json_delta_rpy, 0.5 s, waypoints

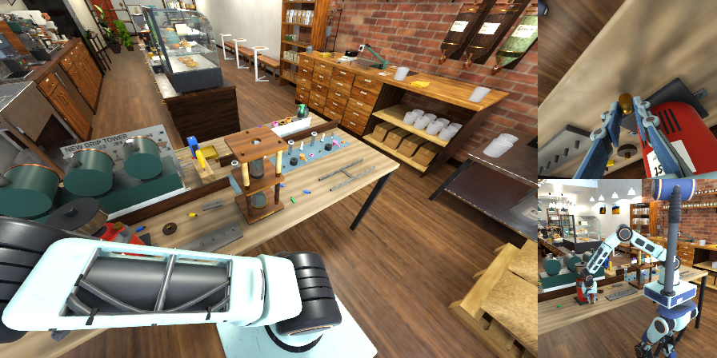R 403 404 41, 39 -23 -89, 52 86 0, 22. Base. Head -32 45. Camera -11 92 723, 60 -37 -71, -52 -85 0

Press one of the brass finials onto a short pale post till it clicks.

{"arm": {"position": {"x": 0.0, "y": -0.1, "z": 12.1}, "grip": 0.09}, "base": {"forward": 0.0, "left": 0.1, "turn_left": 0.0}}
